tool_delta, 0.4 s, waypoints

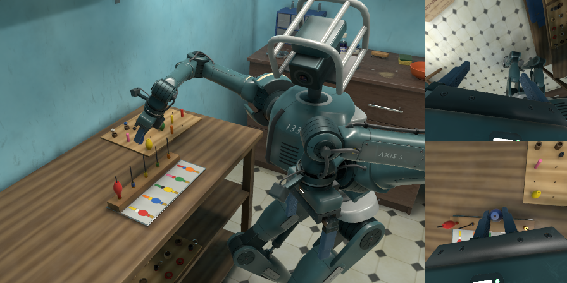R -258 664 1103, -48 87 14, 29 0 96, 26. L 175 541 536, 0 100 0, -33 0 94, 110. Base. Camera 822, -1 53 85, 100 2 0

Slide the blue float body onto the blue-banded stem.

R469393477504500494474 L500500500500500500500 B500500500
